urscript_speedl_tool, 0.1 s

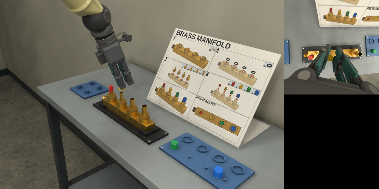R -61 397 900, 32 94 13, 37 0 -93, 18. Camera 537, 0 45 89, 100 0 0

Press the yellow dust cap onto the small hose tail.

speedl(in_tool([-0.005, -0.016, -0.004, -0.07, 0.00, -0.01]), a=5)
rq_move(233)
